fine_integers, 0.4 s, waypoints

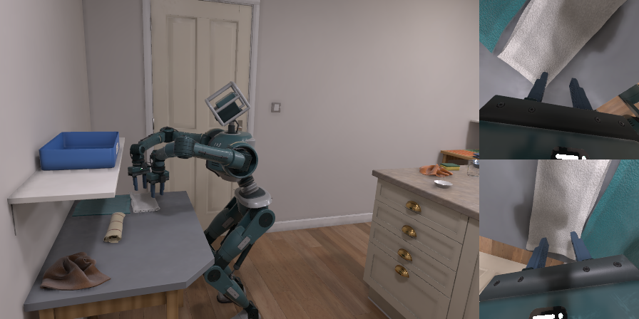R 506 -107 827, -4 9 -99, 85 53 2, 44. L 428 19 827, 5 -8 -100, -85 -53 0, 43. Base. Camera 567 1673 1426, -32 -92 -24, -95 32 4
50551,-10681,82721,-14825,-26791,-962,4391,42753,1873,82695,27039,-15068,1183,4340,0,0,0

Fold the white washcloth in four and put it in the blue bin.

51181,-8966,82149,-11369,-28052,-965,4391,42156,166,82081,28667,-11659,1725,4340,0,18,1
